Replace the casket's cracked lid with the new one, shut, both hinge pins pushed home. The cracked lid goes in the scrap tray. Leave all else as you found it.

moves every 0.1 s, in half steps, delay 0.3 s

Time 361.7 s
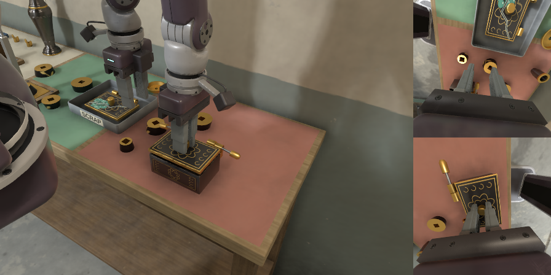C540 R490602366495600494448492415017e484477352 L461595400501600500551500586036e442472388

R498502499505498497500
R498504499507500495500
R498504499507500495500
R498502499505500497500
R498502499504500498500
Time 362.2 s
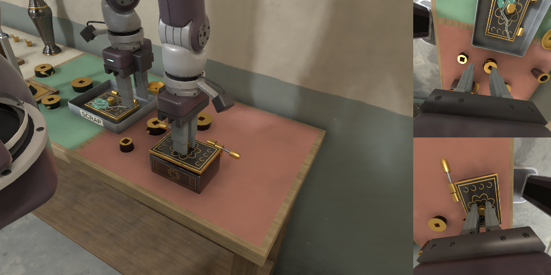C540 R490603367498600496448495415017e483478352 L461595400501600500551500586036e442472388

hold
hold
R498498499500500500500
hold
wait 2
R498498499500500500517
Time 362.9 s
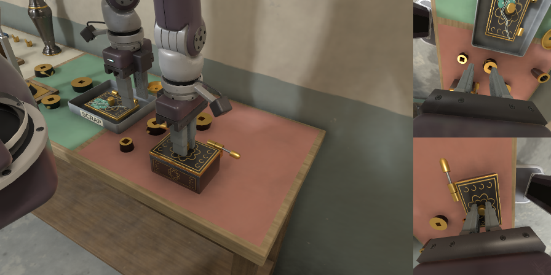C540 R490603367499600500448499415017e483478352 L461595400501600500551500586036e442472388

hold
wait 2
R498498499 L500500497
R498482499501500498500 L516502487500498500500
R500462497 L536506476500498500464
R521456494 L545508472
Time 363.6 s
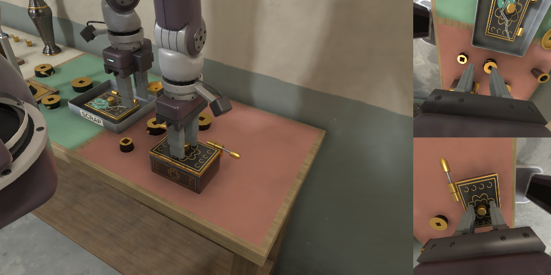C540 R490603367499600499448499415034e483478352 L461595400501600500551500586036e442472388

R550462490 L538506474
R577478487 L524504484500500500500
R592496484498498499500
R596508482
R591512483500498497466
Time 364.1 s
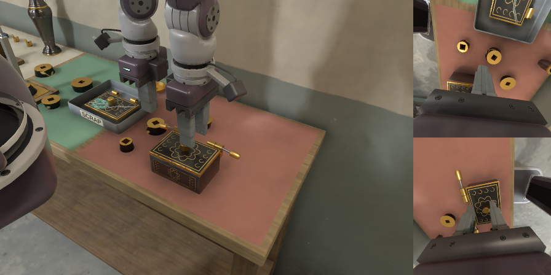C540 R495595366500600500448500415034e485471347 L469597395500600500550500587000e447475384

R573510486
R552508489 L498498499
R528504495
R510500498
hold
